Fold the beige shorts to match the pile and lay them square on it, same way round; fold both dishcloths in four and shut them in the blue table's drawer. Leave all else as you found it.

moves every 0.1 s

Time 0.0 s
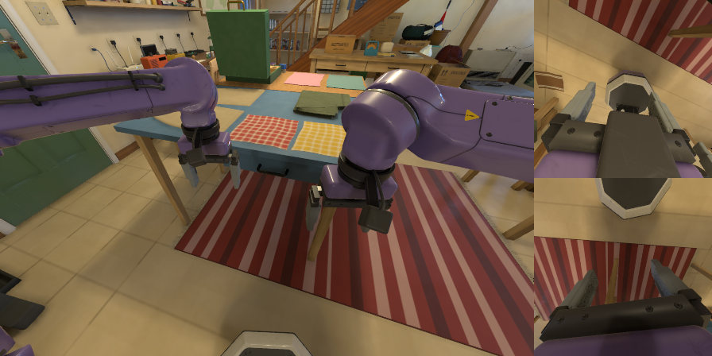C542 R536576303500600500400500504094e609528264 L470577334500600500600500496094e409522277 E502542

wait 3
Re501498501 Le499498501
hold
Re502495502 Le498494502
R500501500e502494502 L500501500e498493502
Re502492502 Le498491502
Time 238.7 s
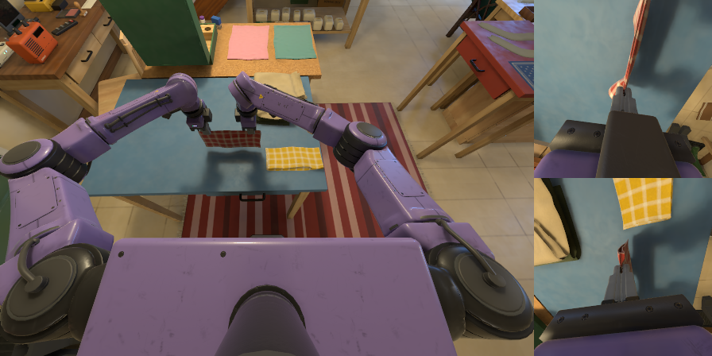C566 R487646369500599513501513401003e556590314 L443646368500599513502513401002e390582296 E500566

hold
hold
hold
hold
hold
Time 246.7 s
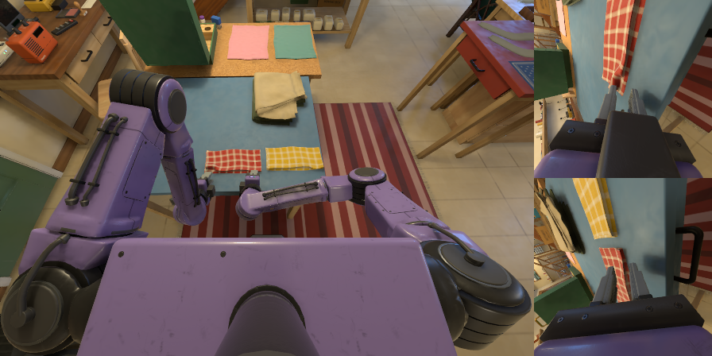C566 R490668331500567574497574433028e571618299 L442669330499560580500580440028e453558315 E500566

R525487498486504503500 L496494491496500500500e493490499
R530485501486504503503 L496493491496500500503e492488499
R535483503485504503500 L495493492496500500500
R539481505485504503503 L495492493497500500504
R543479508485504503500 L495492494497500500500
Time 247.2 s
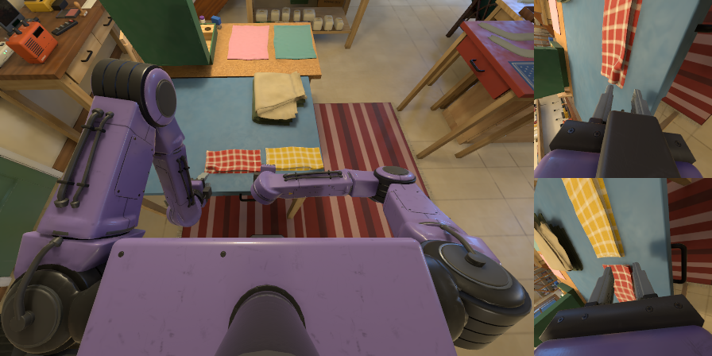C566 R504661332500581558489558419034e586614298 L440666327499564577500577436035e450554315 E500566

R547478510485504502503 L494491495497499500503
R550476513485504502500 L493490496497500500500
R547478513487504502500 L493490496497500500500
R532485510
R516493505496501501500
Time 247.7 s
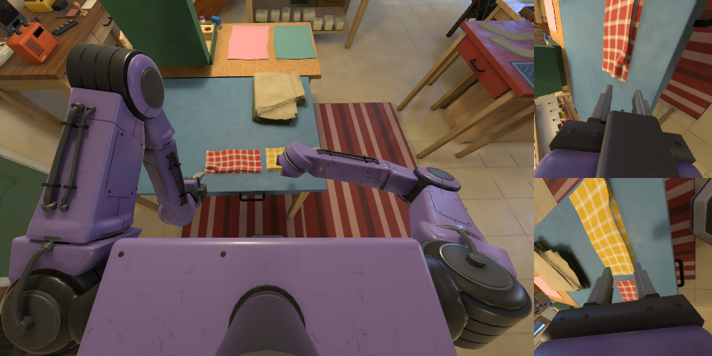C566 R522653336499590543484542411037e603606293 L438663325499567574500574433038e448548313 E500566

hold
hold
hold
hold
hold
B494500500
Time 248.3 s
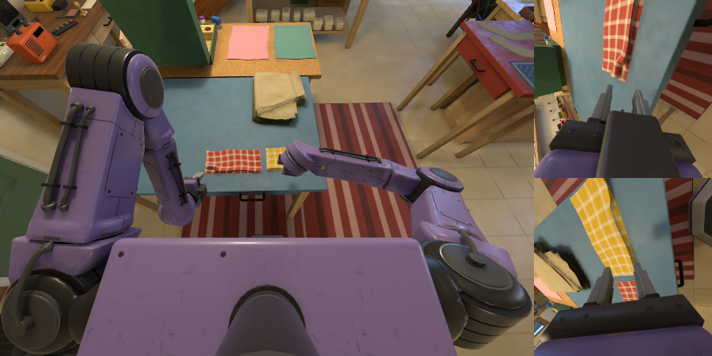C566 R522653336499591542484542411037e604606292 L438663325499567574500574433038e448548313 E500566

B481500501
B464500501
B452500501
B447500501
B449500502
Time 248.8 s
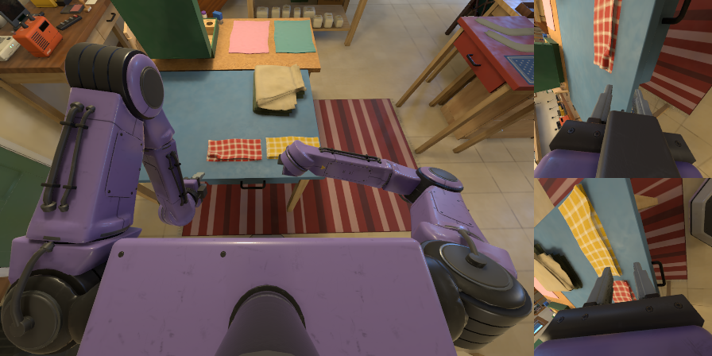C566 R522652337499591542484542411037e604606293 L438663325499567574500574433038e448548314 E500566

B459500502
B474500501
hold
hold
hold
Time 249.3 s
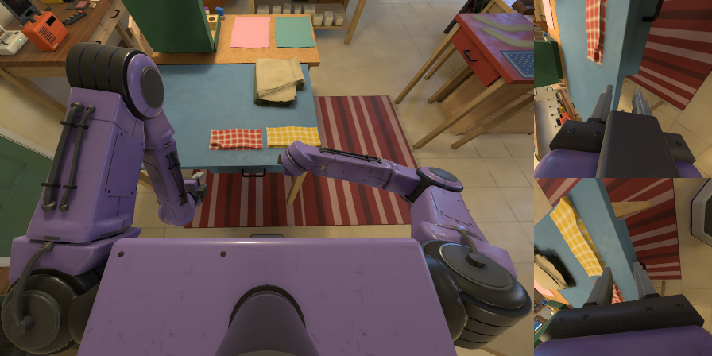C566 R522652337499590543484542411037e604606294 L438663326499567575500575433038e448548314 E500566

hold
hold
hold
hold
hold
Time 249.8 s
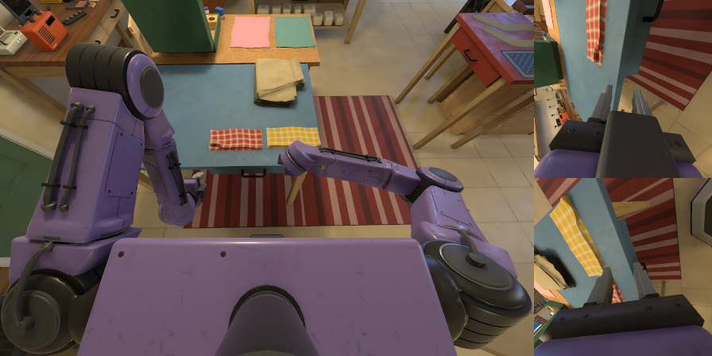C566 R522653337499591542484542411037e604606293 L438663325499567574500574433038e448548313 E500566

R501500504499497499500 L504501501
R502500507499494498503 L509502500
R503499513498490497500 L515503500
R504500518497488496500 L520505500501500500500
R505500522495485495500 L524506501
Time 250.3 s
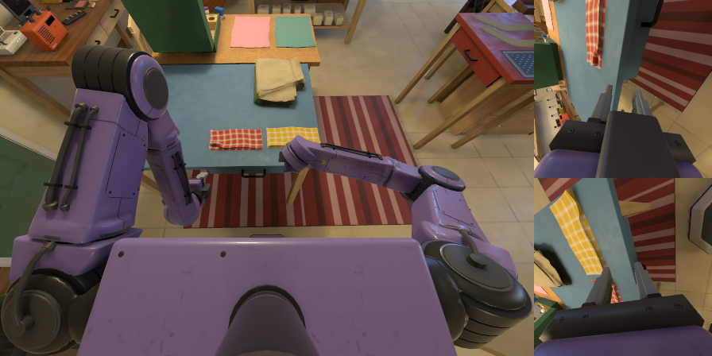C566 R523653340498592540494540409040e604605293 L442664325499567575500575433038e450549313 E500566

R505501524495482494500 L526507501
R505500524495481494500 L527507501e509507500
R505500524495481494503 L527508501501500500500e503510502
R505500524495481494500 L526508501e502511502
R505501524495480494503 L525509502e503511502
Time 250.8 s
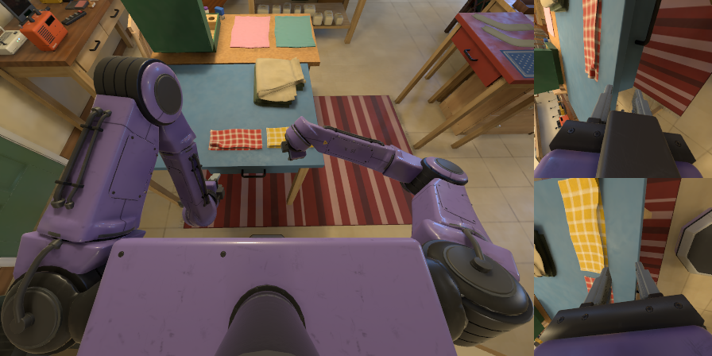C566 R525653350497595532522532408043e603601297 L453667326499566575500575434038e453552314 E500566

R505502524495480493500 L525509503501500500500e505511502
R505502523495481493500 L525510503e501512503
R505501523495481494500 L524509503e502513502
R505501522495481494503 L522510504501500499500e503513502
R504501521495480495500 L521510505e498514503
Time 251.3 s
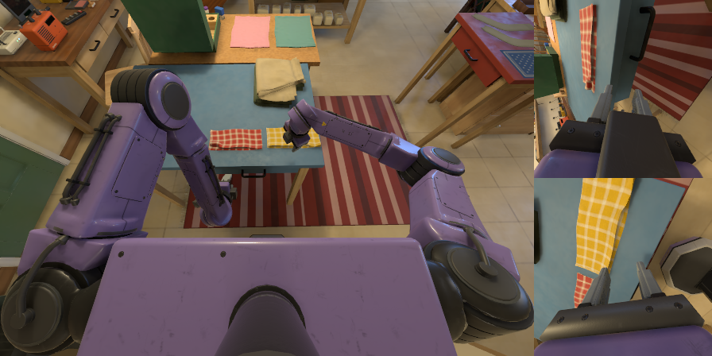C566 R527654360498597523551521416048e599597301 L463671327499565576500576435038e455557314 E500566

R504502521496480495500 L520511505e493515504
R504503521496479496500 L519510506501500500500e495516503
R504504521496478496503 L519511506
R504504520495477497500 L519511506
R504505520495477497500 L519512505501500500500
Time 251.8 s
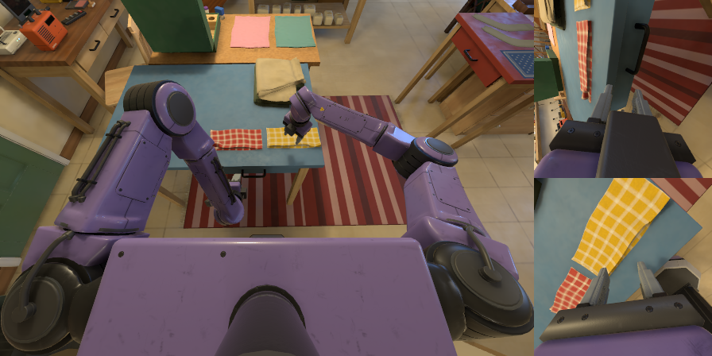C566 R529655369498599516576512436051e594593306 L472676329499564577501577436038e455564315 E500566

R504506519495477498500 L518512505
R504506520496477498503 L517513505501500500500e501517501
R503508519496477498500 L517513506e500518501
R503508519496477497500 L516514506501500500500
R503509518496477497500 L516514506
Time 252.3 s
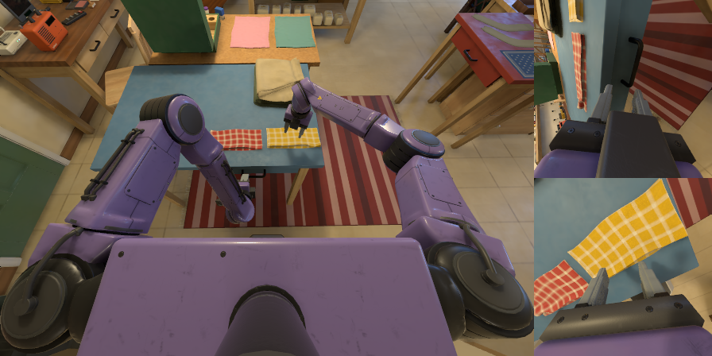C566 R531659378497600508593505465054e586591310 L479682332499563578501578437038e457571315 E500566

R503509518496477497500 L516514505e502517499
R503509516496479498500 L514513504501500500500e500518499
R503508515496481498503 L512512504
R502506511497485498500 L508510503
R501505508498488499500 L507508503
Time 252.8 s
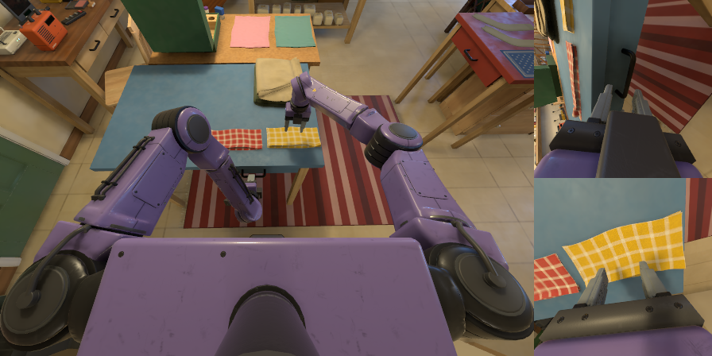C566 R532662384499600501600501494057e574590313 L485687334499562579501579438038e458578315 E500566

R501502505499493499500
hold
R500500501
hold
hold
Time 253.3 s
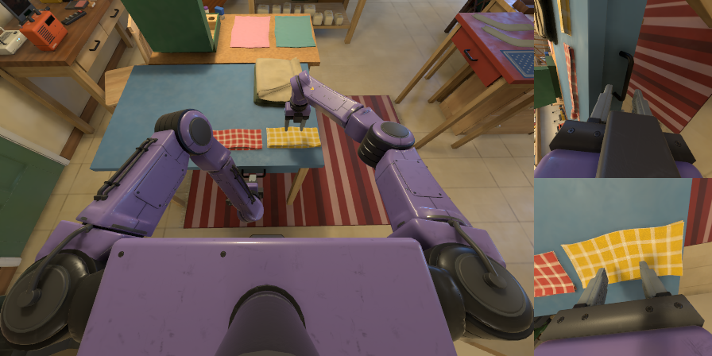C566 R532663386500600500600500500057e571590314 L486688334499562579501579438038e458579314 E500566

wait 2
L500501501
L500503502
L500505503
L499506504
L499505504500500500496
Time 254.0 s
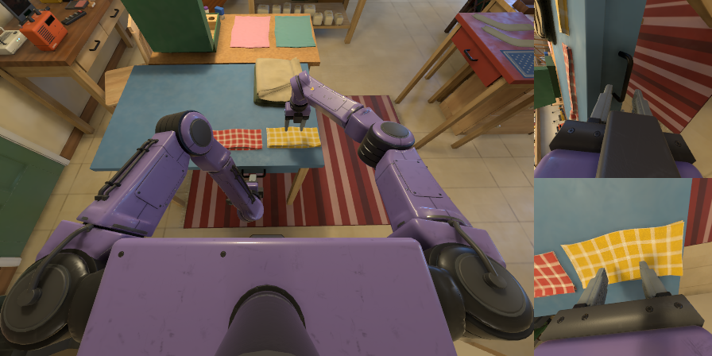C566 R532663386500600500600500500057e571590314 L486690335499562579501579438038e458580314 E500566

L499505505
L500505505
L500505505
L500505505
L500505505
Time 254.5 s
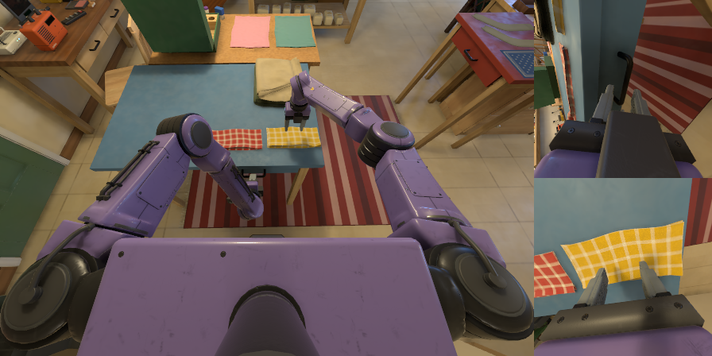C566 R532663386500600500600500500057e571590314 L486692337499562579501579438034e458582314 E500566

L500505505500500500497
L500505505
L500505505
L500505505
L499504505
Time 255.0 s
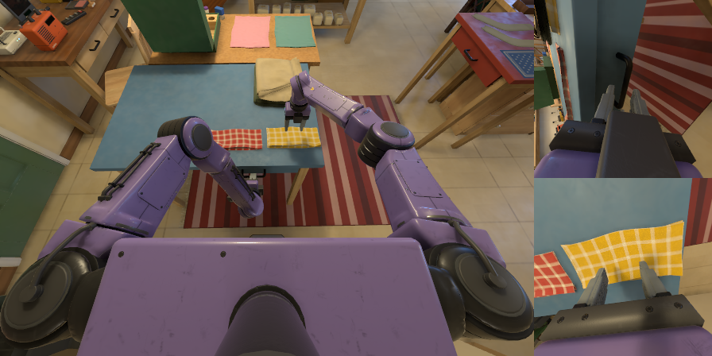C566 R532663386500600500600500500057e571590314 L486694339499562579501579438031e457584314 E500566

L499504505
L499504505
L500505505
L500504506
L500504506
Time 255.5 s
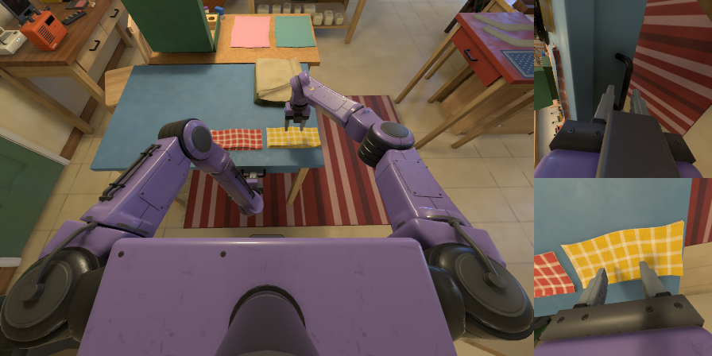C566 R532663386500600500600500500057e571590314 L486696342499562579501579438031e457585314 E500566

L500504506
L500504505
L500505505
L500504505
L500504506
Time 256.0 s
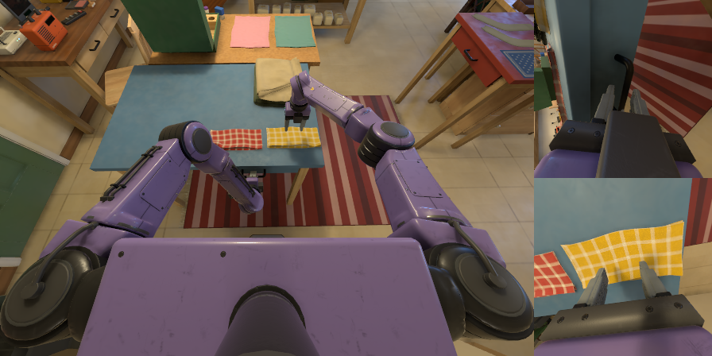C566 R532663386500600500600500500057e571590314 L486698344499562579501579438031e456587314 E500566

L500503505
hold
hold
hold
L500500500500500500469
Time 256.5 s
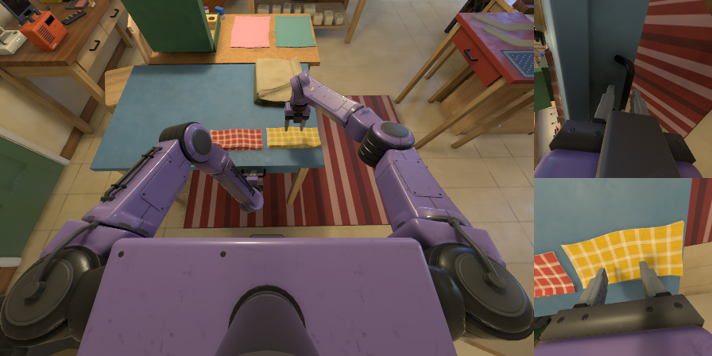C566 R532663386500600500600500500057e571590314 L486699346499562579501579438031e456587313 E500566

hold
hold
hold
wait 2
L500497501
L500497497
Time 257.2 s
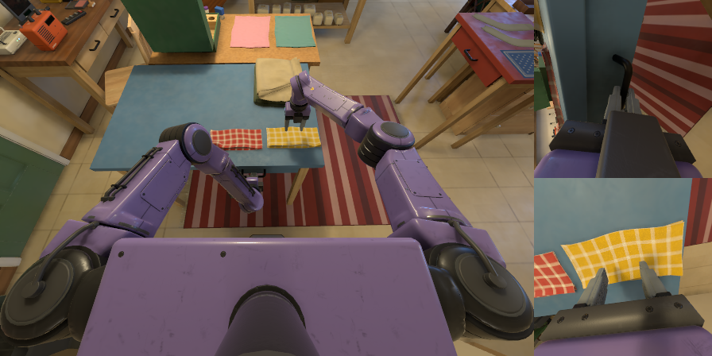C566 R532663386500600500600500500057e571590314 L486699345499562578501578438012e456588313 E500566

L500497492
L500498485
L500498477
L500498472
L500498470
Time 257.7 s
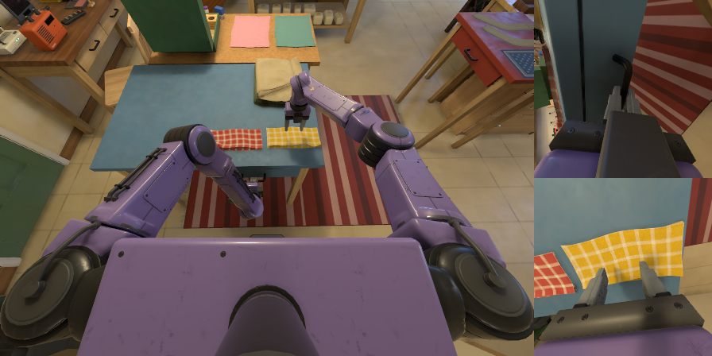C566 R532663386500600499600500500057e571590313 L486699338499562579501579438012e458588312 E500566

L500498471
L500498471
L500498470
L500498470
L500498470
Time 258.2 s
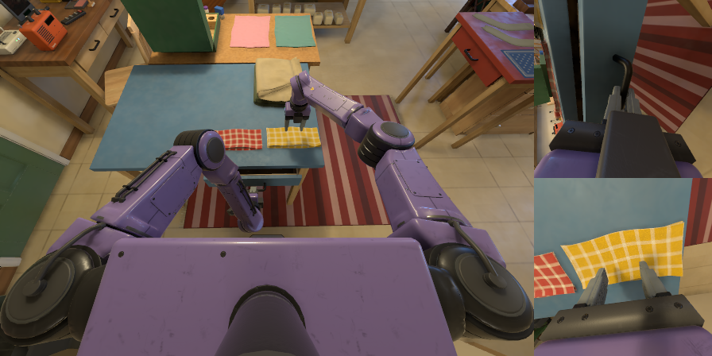C566 R532663386500600499600500500057e571590313 L486699326499562579501579438012e463589310 E500566

L500498470
L500498470
L500498470
L500498470
L500498470e510507493
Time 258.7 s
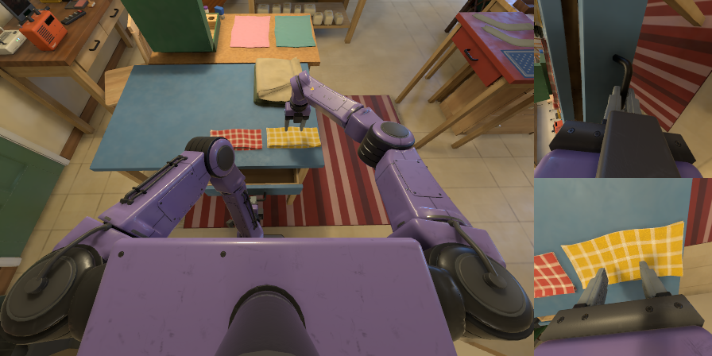C566 R532663386500600499600500500057e571590313 L486699314499562579501579438012e469592307 E500566

L500498470e505510494
L500499471e501511495
L500499473e500511496
L500499476e499511496
L500499480
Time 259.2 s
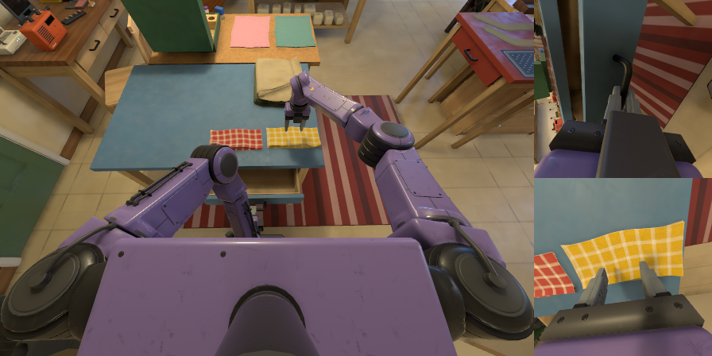C566 R532663386500600499600500500057e571590313 L486699303499561579501579439012e470596305 E500566

L499499486
Le499503499
hold
L499499498
hold
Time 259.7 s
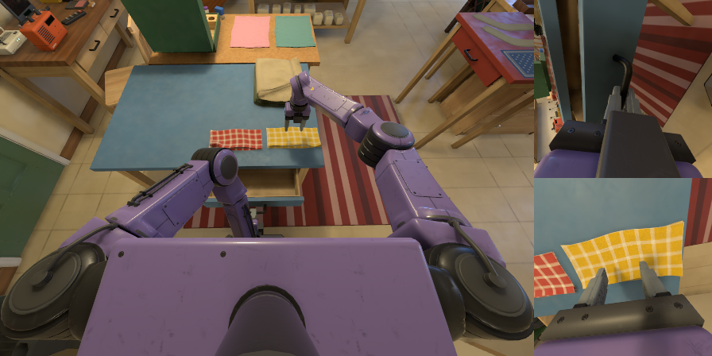C566 R532663386500600500600500500057e571590313 L486699301499561579501579439012e470598304 E500566

hold
L499499497
L499499495
L499499493e498504499
L499499492
L499499491
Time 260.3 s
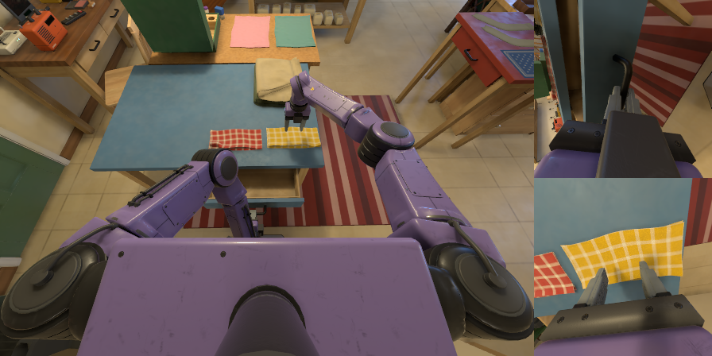C566 R532663386500600500600500500057e570590313 L486699299499561579501579439012e469599304 E500566

L499499491e499504499
L499499491
L499499492
L499499492e499503499
L499499491
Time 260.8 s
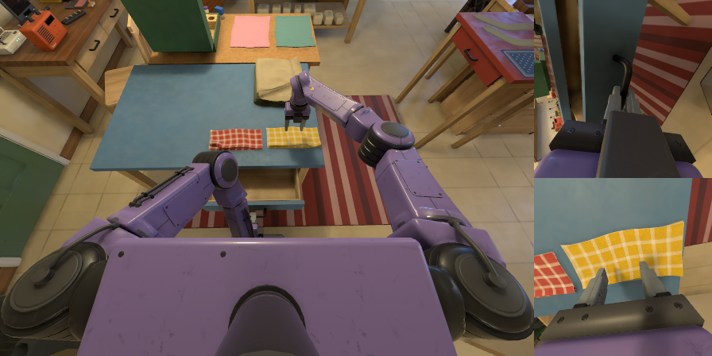C566 R532663386500600500600500500057e571590313 L486699296499562579501579439012e470601303 E500566

L499499491e496505499
L499499491
L499499491
L499499491e499504498
L499499491
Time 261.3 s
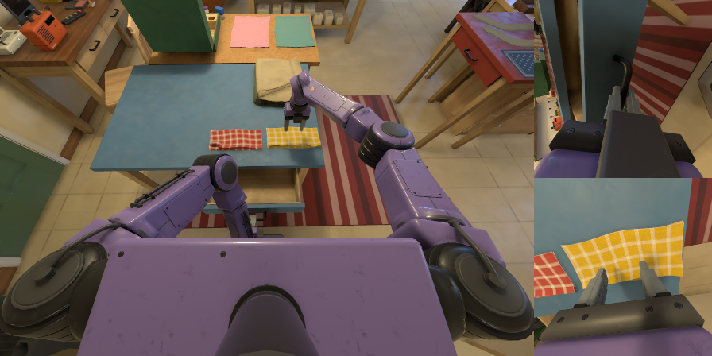C566 R532663386500600500600500500057e570590313 L486699293499562579501579438012e469603302 E500566

L499499491
L499499492e499504498
L499499492
L499499492e497505499
L500499491
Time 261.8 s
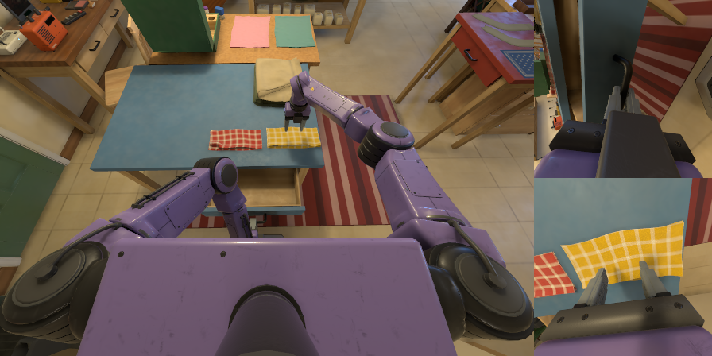C566 R532663386500600500600500500057e570590313 L486700290499562579501579438012e469605301 E500566

L500499491e498505498
L500499491
L500499491e497505498
L500499491
L500499491e498505498
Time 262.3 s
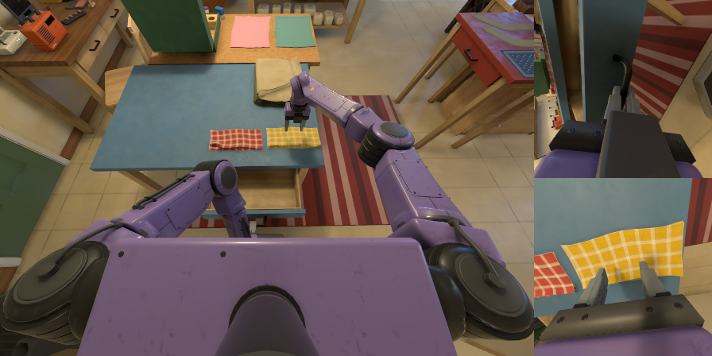C566 R532663386500600500600500500057e570590313 L486700287499561579501579439012e468607300 E500566

L500499491
L500499491e497505498
L500499491
hold
hold
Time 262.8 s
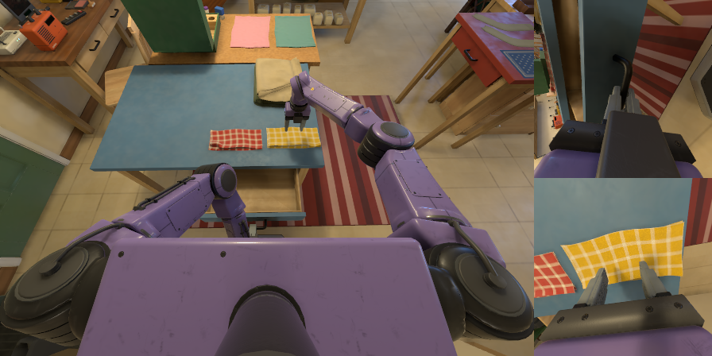C566 R532663386500600500600500500057e571590313 L487700284499562579501579438012e468609299 E500566

hold
hold
L499499498500500500510
L499499498500500500505
L500499499
hold
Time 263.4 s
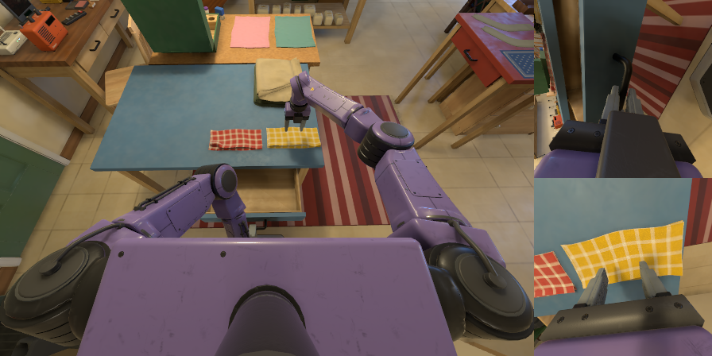C566 R532663386500600500600500500057e571590314 L486699283499562579501579438017e468609299 E500566

L501500501500500501516
L500500501
hold
hold
L500499498e497502501
L500497495e496503500
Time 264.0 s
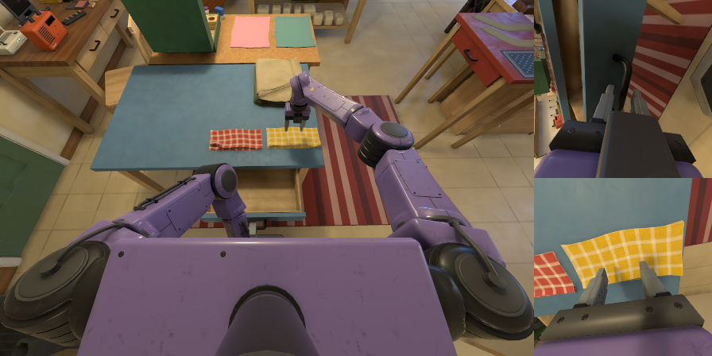C566 R532663386500600500600500500057e571590314 L486699284499562579501579438033e468609299 E500566

L500495491e497504499
L500491488500500500503e498503498
L500489487500500500504e500502499
L499486490e502497501
L497482495e502492505
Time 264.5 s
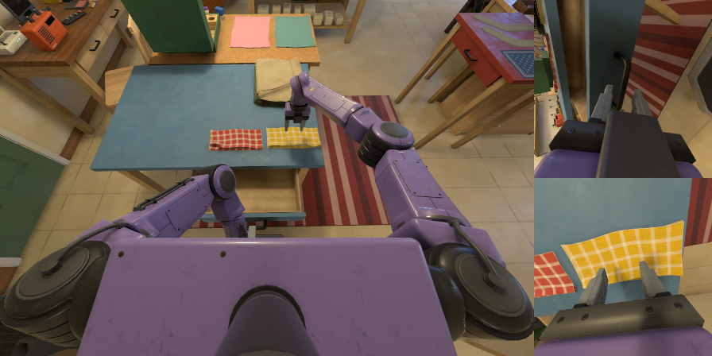C566 R532663386500600500600500500057e571590314 L486696279499562579501579438037e467610299 E500566

L496477499e500488508
L495473501500501500504e498485511
L494471503e500482511
L495471505e502479511
L495474507e502479510
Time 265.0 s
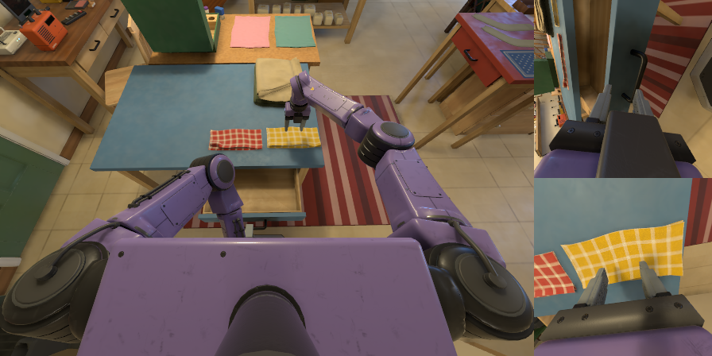C566 R532663386500600500600500500057e571590314 L484684279500562578500578438041e467603304 E500566

L496478511501500500505e497480511
L494482518
L492485526501500500503
L490487533
L489488538
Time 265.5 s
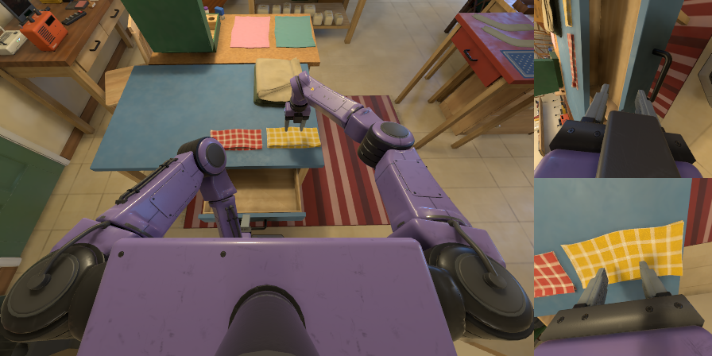C566 R532663386500600500600500500057e571590314 L482677288500562579500579438049e461594310 E500566

L489488541e468470517
L489487540500500500504e471466515
L490486538499499500500e475463512
L490485535498499499500e474463509
L491485534498499499500
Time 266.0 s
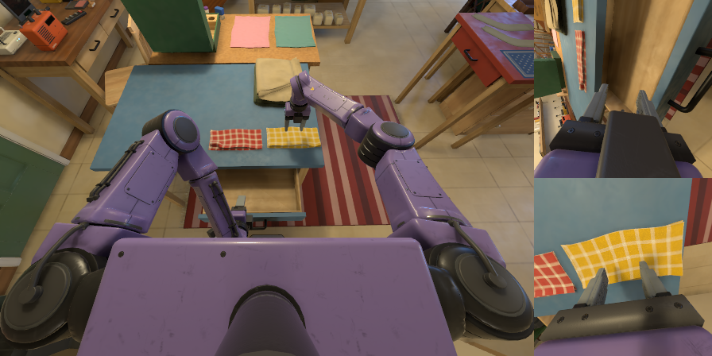C566 R532663386500600500600500500057e571590314 L477671304499563578501578437053e449580316 E500566

L490484533497499499500
L491483533497500499500
L491483533497500499503
L491483532497500499500
L491482532497499499500e469469493
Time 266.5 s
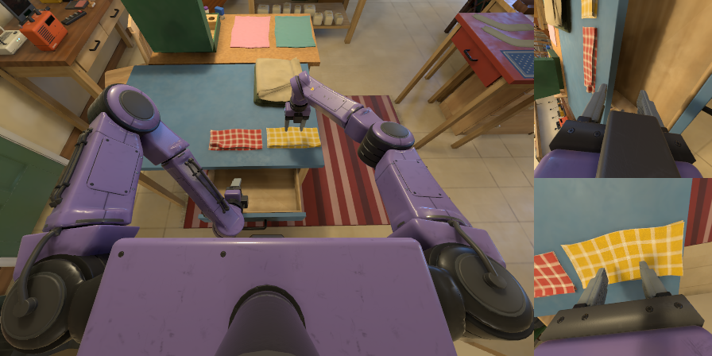C566 R532663386500600500600500500057e571590314 L473664318499566575502575434056e432567317 E500566

L491481532497499499500e476463492
L492480532497499499500
L492480531
L493483526498499499500e480476489
L495489516e489484493
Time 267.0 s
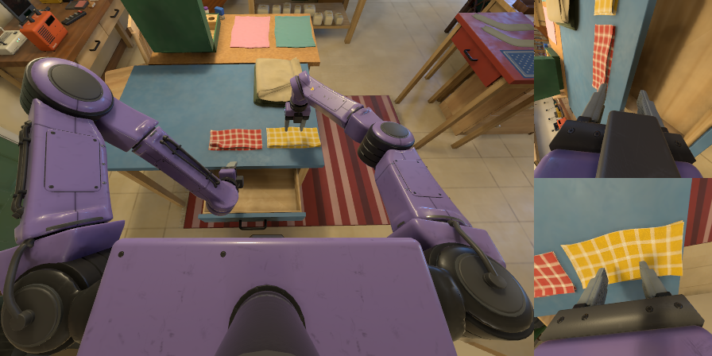C566 R532663386500600500600500500057e571590314 L470656332499569572504572431056e421553313 E500566

L498495507499500500500e497491497
hold
hold
hold
hold
L503501501500500498500
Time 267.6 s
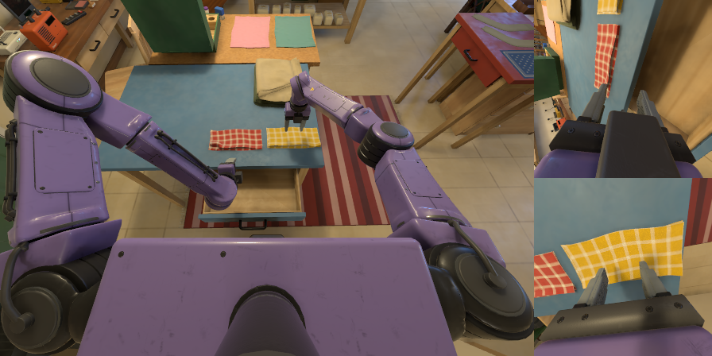C566 R532663386500600500600500500057e571590314 L469655334499570572504572430056e420551312 E500566

L509501503499500495500
L517501505499500490500e496504500
L526501507498500485500e495505500
L534500509497500480500e494507500
L541498511496500476500e491511499
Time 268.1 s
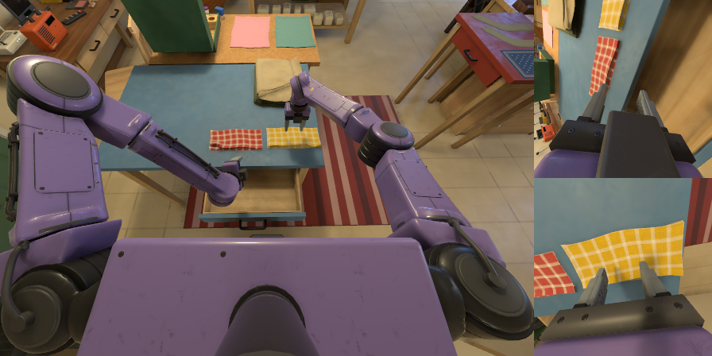C566 R532663386500600500600500500057e571590314 L477656336510570570515569429056e419553312 E500566

L546496514495500472500e489512499
L551493515493500469500e488514499
L554488517491500466500e485517498
L554483518489500464500e484518497
L552479519487500462500e482519496
